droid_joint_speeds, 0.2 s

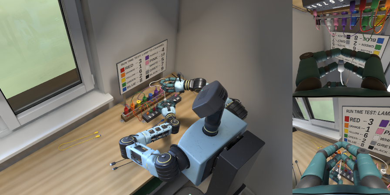R joints 19 45 -10 141 41 -60 112, 503 -138 321, 83 49 -25, 51 -86 0, 0, tips 19 -3 132, 19 7 133, -19 6 133, -19 -6 133. L joints 66 11 -101 106 -23 -70 8, 491 -146 176, 87 -48 -11, 48 88 -5, 0, tips 19 6 110, 19 -8 110, -19 -15 109, -19 15 109. Torso joints 677. Base. Camera -286 624 1294, 56 -44 -70, -64 -77 -2

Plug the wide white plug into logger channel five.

[0.00, 0.00, 0.00, 0.00, 0.00, 0.00, 0.00, 1.00, 0.000, 0.000, 0.000, 0.000, 0.000, 0.000, 0.000, 0.000, 0.000, 0.000, 0.000, 0.000, 0.00, 0.00, 0.00, 0.00, 0.00, 0.00, 0.00, 1.00, 0.000, -0.011, -0.004, 0.000, 0.011, -0.004, 0.000, 0.012, -0.006, 0.000, -0.011, -0.006, 0.000, 0.000, 0.000, 0.00]
